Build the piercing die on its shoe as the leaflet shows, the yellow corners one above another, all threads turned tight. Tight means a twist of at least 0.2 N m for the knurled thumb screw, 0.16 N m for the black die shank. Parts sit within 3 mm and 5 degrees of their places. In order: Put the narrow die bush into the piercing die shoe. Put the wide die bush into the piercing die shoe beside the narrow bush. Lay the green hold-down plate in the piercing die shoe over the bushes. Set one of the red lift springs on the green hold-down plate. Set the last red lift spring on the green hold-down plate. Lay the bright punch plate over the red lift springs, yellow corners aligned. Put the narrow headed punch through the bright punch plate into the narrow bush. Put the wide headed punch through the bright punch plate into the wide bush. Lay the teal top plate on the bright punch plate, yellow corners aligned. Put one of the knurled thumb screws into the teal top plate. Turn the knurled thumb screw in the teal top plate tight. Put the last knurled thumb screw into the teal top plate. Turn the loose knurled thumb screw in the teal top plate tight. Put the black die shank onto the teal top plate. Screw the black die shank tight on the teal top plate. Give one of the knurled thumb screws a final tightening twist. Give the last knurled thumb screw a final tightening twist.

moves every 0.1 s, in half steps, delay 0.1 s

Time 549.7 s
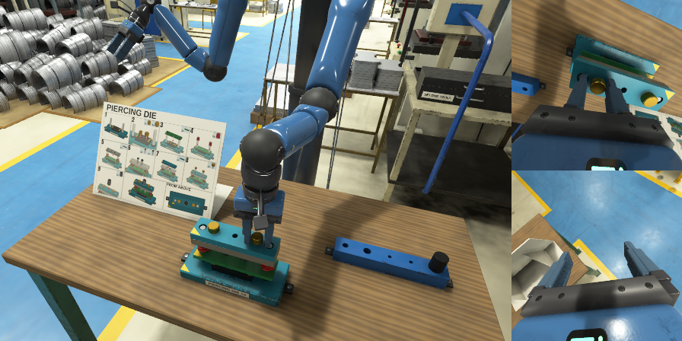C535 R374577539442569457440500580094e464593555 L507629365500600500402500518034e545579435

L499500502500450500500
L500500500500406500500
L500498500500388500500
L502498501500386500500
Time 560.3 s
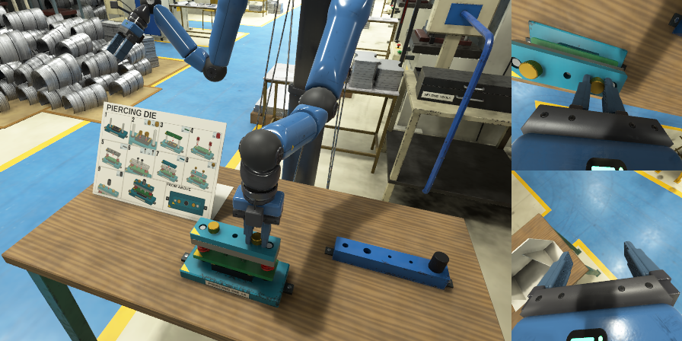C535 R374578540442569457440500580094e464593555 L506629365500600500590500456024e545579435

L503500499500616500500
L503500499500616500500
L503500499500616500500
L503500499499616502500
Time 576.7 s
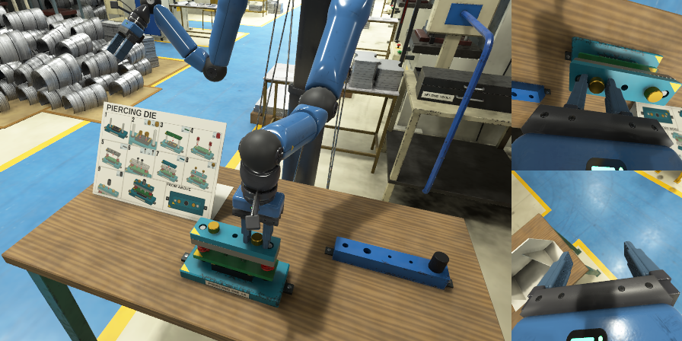C535 R374578540442569457440500580094e464593555 L506629365500600500404500529034e545579435

L501502498500418500500
L501502498500400500500
L501502503500396500500
L499502502500396500500
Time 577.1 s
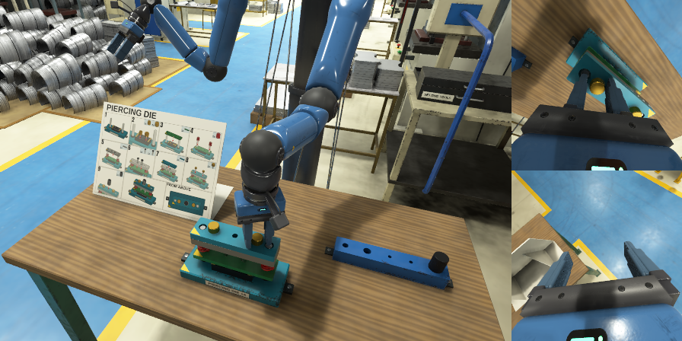C535 R374578539442569457440500580094e464593555 L507629365500600500408500461034e545579435

L500502500500398500500
L499502497500398500500
L498502499500398500500
L500502500500398500500
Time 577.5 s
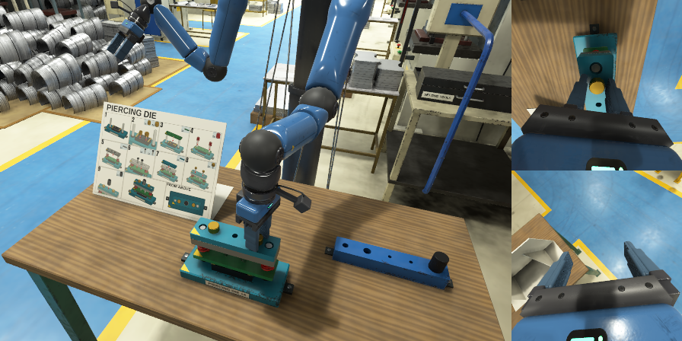C535 R374578540442569457440500580094e464593555 L506629365500600500462500407034e545579435

L501502498500396500500
L501502498500396500500
L502502501500404500466
L500502500500442500500
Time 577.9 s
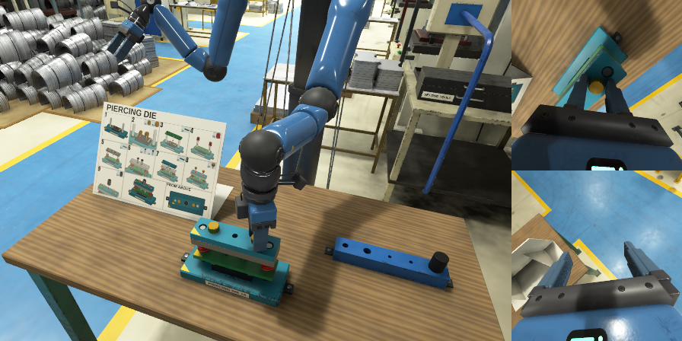C535 R374578540442569457440500580094e464593555 L507629365500600500538500407034e545579435

L498502499500480500500
hold
hold
L501502498
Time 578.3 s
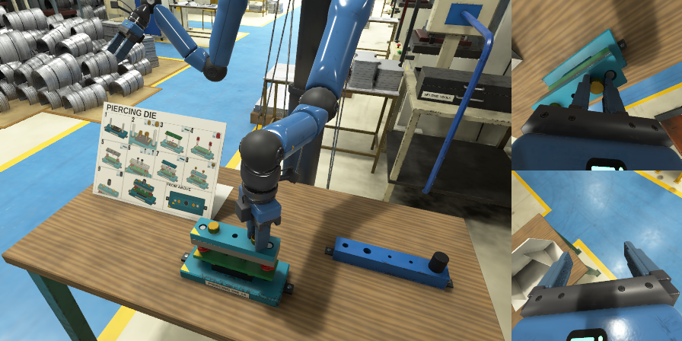C535 R374578540442569457440500580094e464593555 L507629365500600500546500411024e545579435

L501502498500508500500
L501502498500544500500
L501502498500584500500
L501502498500606500500
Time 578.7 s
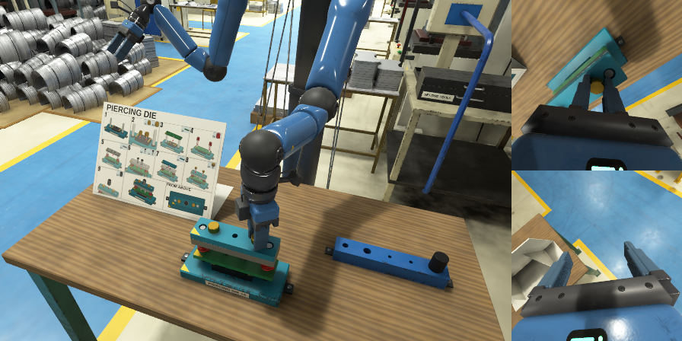C535 R374578540442569457440500580094e464593555 L507629365500600500516500401025e545579435

L501502498500608500500
L500502500500606500500
L500502500500606500500
L500502500500604500500
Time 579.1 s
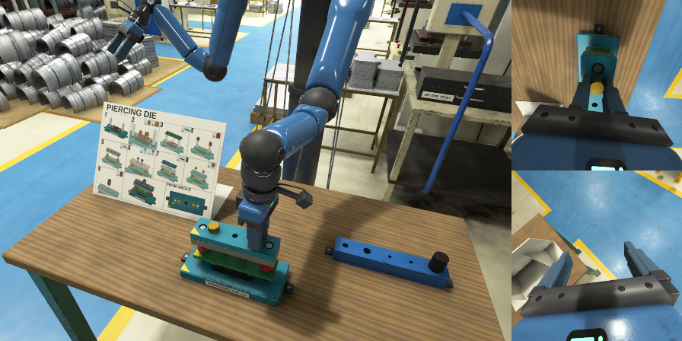C535 R374578539442569457440500580094e464593555 L507629365500600500441500419025e545579435

L500502500500598500500
L499502502500590500500
L501504503500582500500
L502504501500572500500
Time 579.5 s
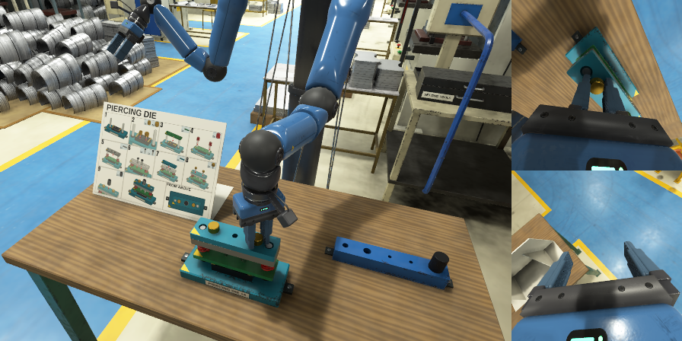C535 R374578539442569457440500580094e464593555 L506629365500600500403500474025e545579435

L502504501500560500500
L503504499500548500500
L501504498500538500500
L501504498500528500500
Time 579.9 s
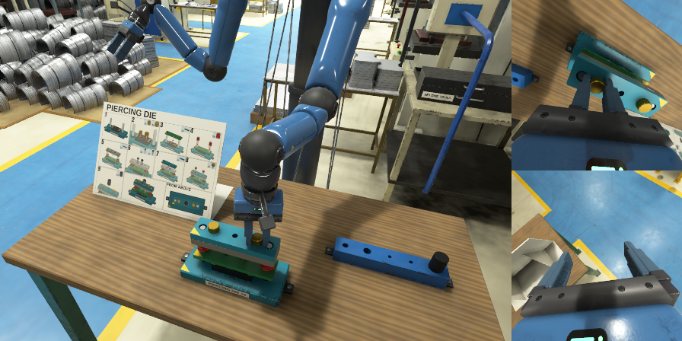C535 R374578540442569457440500580094e464593555 L506629365500600500401500510025e545579435

L502504501500518500500
L503504499500510500500
hold
hold
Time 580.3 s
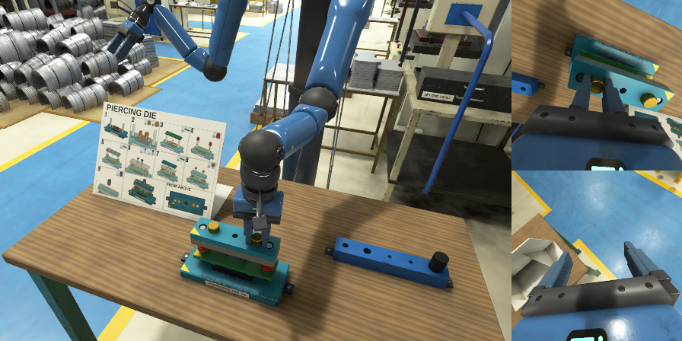C535 R374578540442569457440500580094e464593555 L506629365500600500402500518024e545579435

L501500498500500500500
hold
hold
hold
L500500500
hold
hold
hold
L500500500500500500512
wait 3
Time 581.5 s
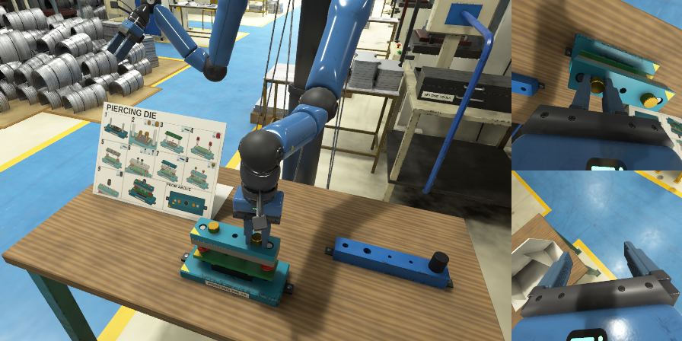C535 R374578539442569457440500580094e464593555 L506629365500600500402500518025e545579435

hold
hold
L506496499500498500500
L522478500500490500500
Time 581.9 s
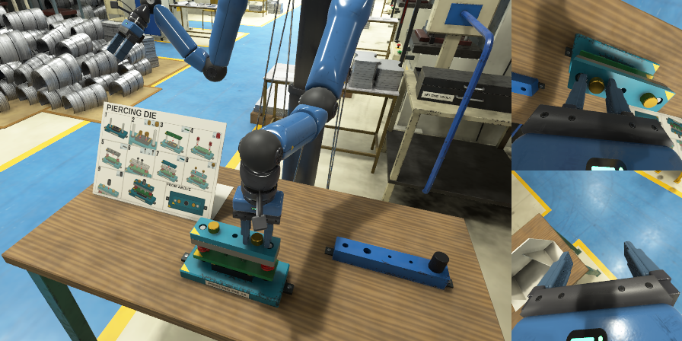C535 R374578539442569457440500580094e464593555 L507629365500600500402500518036e545579435

L546466500500476500503
L585478500500454500500
L632492498499432497500
L646510503500426500504
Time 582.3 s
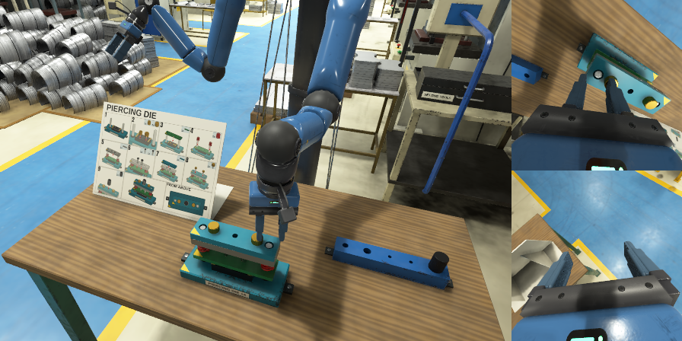C535 R372579539443570457440501580094e464593555 L522625365500600500401500485036e553583438

L640514501500426500506
L628516500501426498500
L619516499501426498500
L618516501501426498500
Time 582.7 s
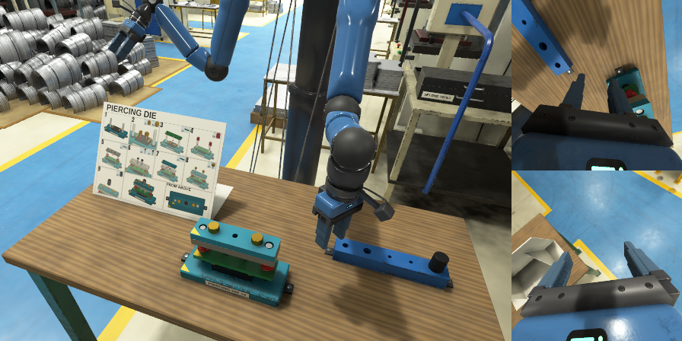C535 R375577539442569457440500580094e465593555 L553628365499600499426499433042e565587443

L621514503501426498503
L627514502501426498500
L630514501500428500500
L628516500500428500500
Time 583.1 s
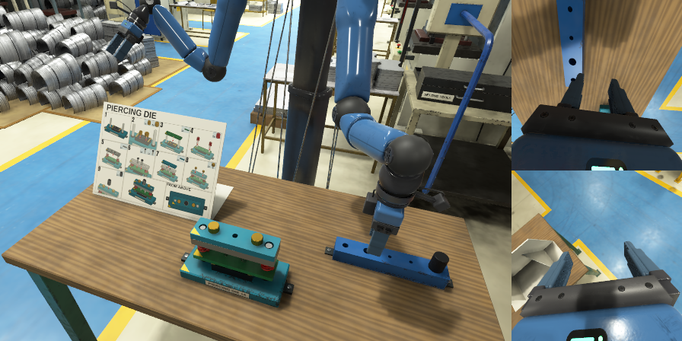C535 R374578540442569457440500580094e464593555 L580632366499600500474499404045e573588444

L625514501501428498504
L621514500501428498500
L614512500499432497500
L592510500499446497500
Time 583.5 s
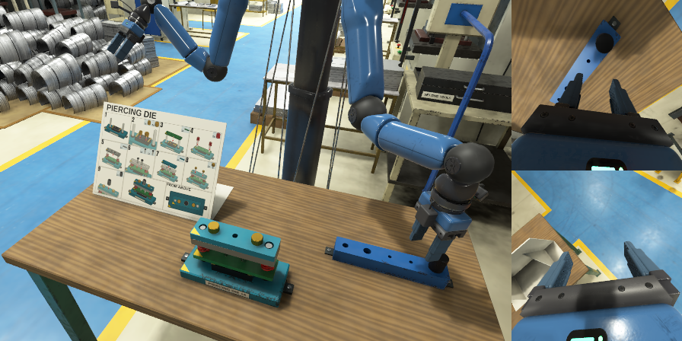C535 R374578539442569457440500580094e464593555 L607635366499600500528500404049e583586442

L566506499500462500500
L533502501500480500500
L510500500
hold
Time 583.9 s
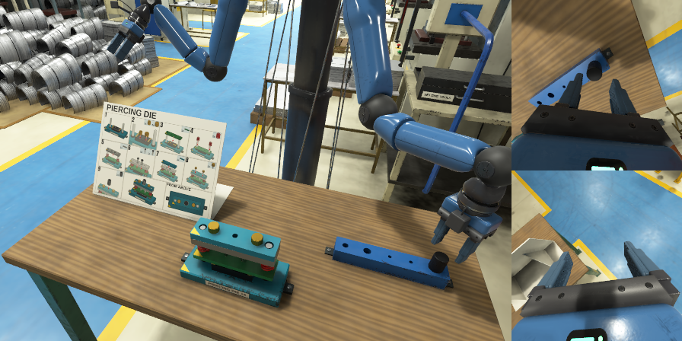C535 R374577539442569457440500580094e464593555 L616636366499600500546500411049e587584440

hold
L497498501
L499500502500500500497
L499512502
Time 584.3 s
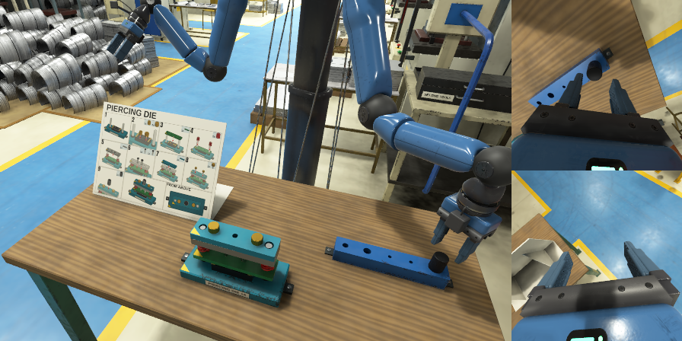C535 R374578539442569457440500580094e464593555 L616636366500600500545500411049e587584441

L498532506
L495542507501498498500
L498540503
L499536502
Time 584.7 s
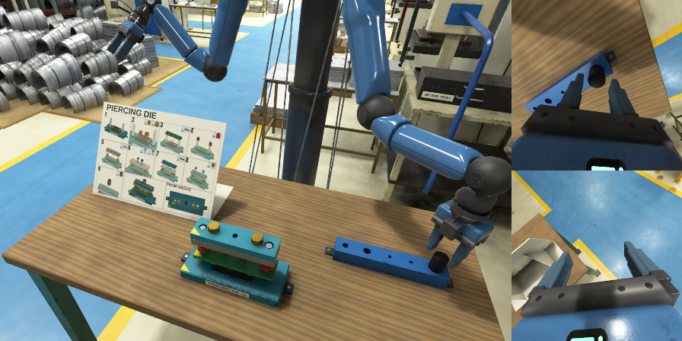C535 R374578539442569457440500580094e464593555 L615644367500600501546500411046e586585441

L500532500
L500522500
L500508500500500500497
hold
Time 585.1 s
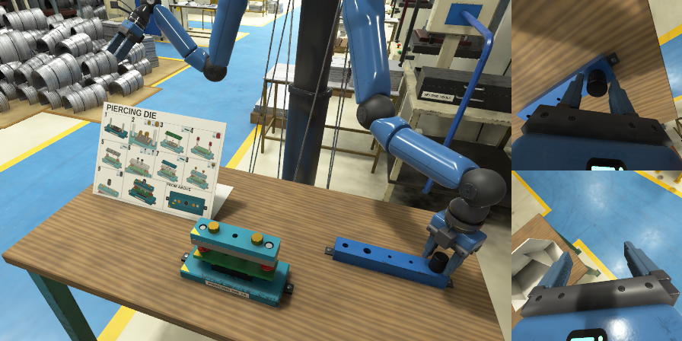C535 R374578539442569457440500580094e464593555 L615649367500600501546500411046e586585441

hold
L500498500498500499460
L500498500500500500460
L500500500500500500468
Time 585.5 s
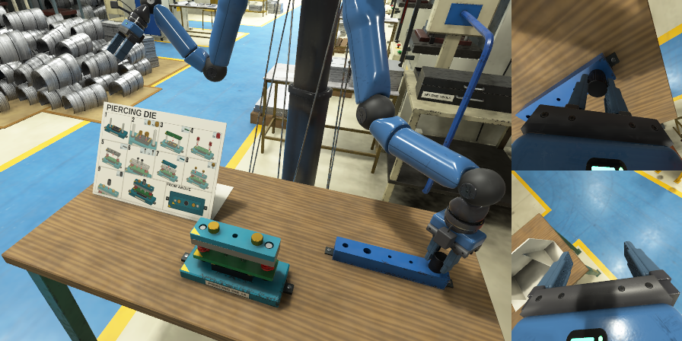C535 R374578539442569457440500580094e464593555 L615649367501600500546500411031e586585442

hold
hold
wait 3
L499466497
L498432489
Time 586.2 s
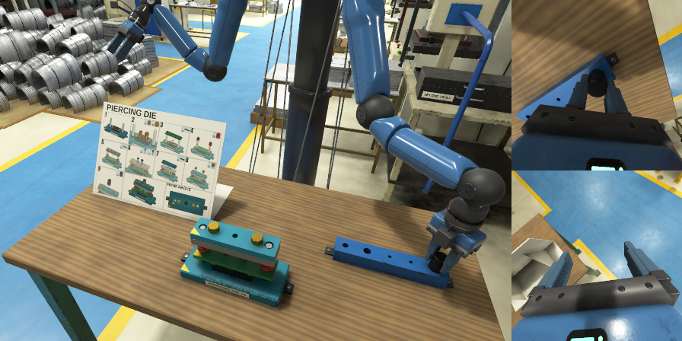C535 R374578539442569457440500580094e464593555 L615648368500600500546500411031e586585442

L495406468500496500500
L489394452500492500500
L477392441500486500500
L464402439500476500500
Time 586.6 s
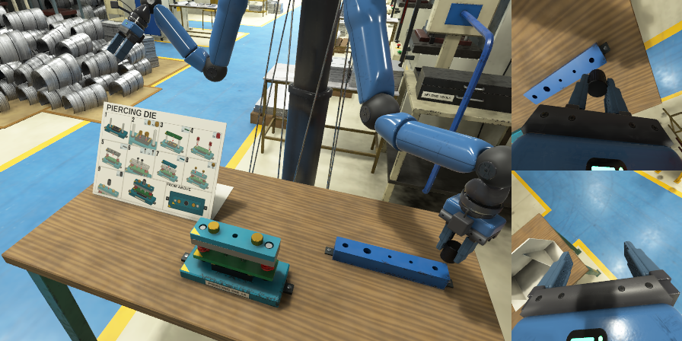C535 R374577539442569457440500580094e464593555 L614628360501600500550500414031e587580432

L436422449500458500500
L408442464499438502500
L389460478497426501500
L383472488497420501500
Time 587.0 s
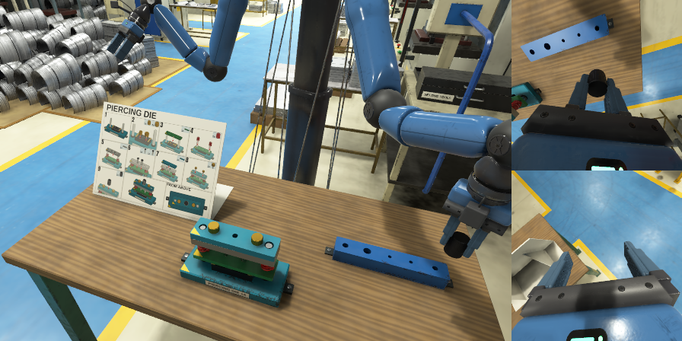C535 R374577539442569457440500580094e464593555 L597612349500600500579499438031e580575425

L379484497496418502500
L379492500496416502500
L380496503498416503500
L381498504499416504500
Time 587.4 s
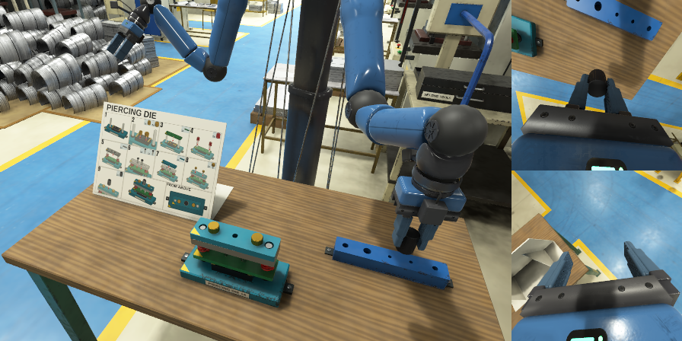C535 R374578539442569457440500580094e464593555 L570609348501600497600499497031e568576425

L380498505503416502500
L378498504506416502500
L378498504503416502500
L380496505502414501500
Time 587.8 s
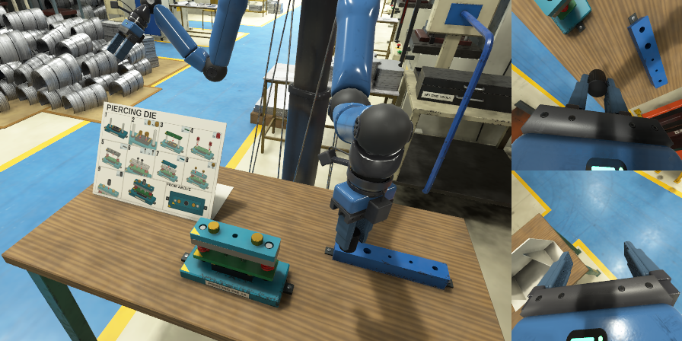C535 R374578539442569457440500580094e464593555 L543610348500600500582500558031e557574423

L380498510500416500500
L381502515499416502500
L384510528499418502500
L391518542499422502500
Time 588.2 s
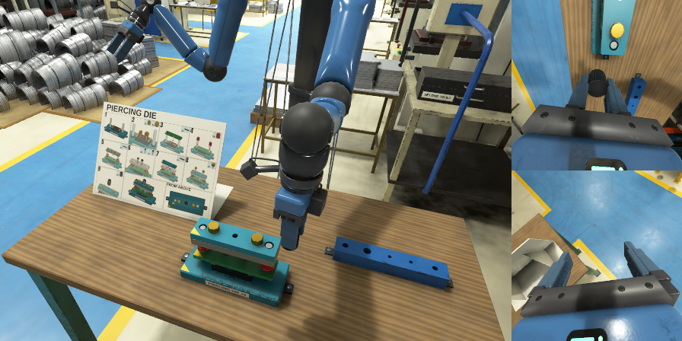C535 R374578539442569457440500580094e464593555 L516611351500600500530500595031e544570423

L404528558500432500500
L424534572500446500500
L454534568499464502500
L478526553499480502500
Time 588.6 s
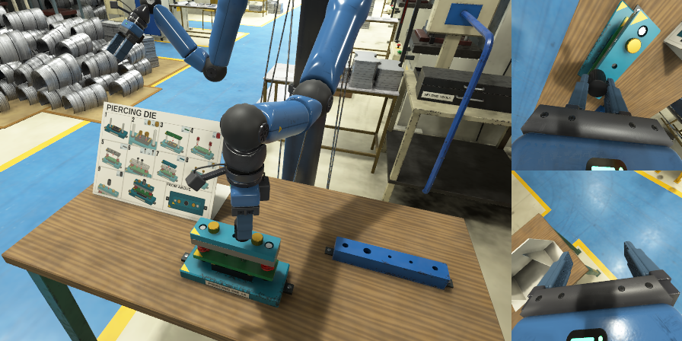C535 R374578539442570457440500580094e464593555 L496618364500600500484500599031e538574432

L494512527
L500502507
hold
hold
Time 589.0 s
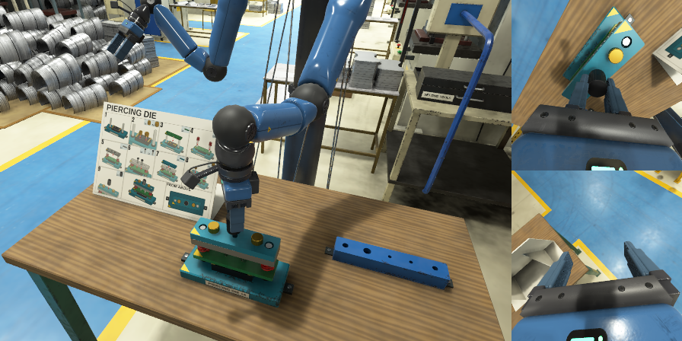C535 R374577539442569457440500580094e464593555 L494621369500600500479500598031e539576435

hold
L502500501
L502504501
L503506499
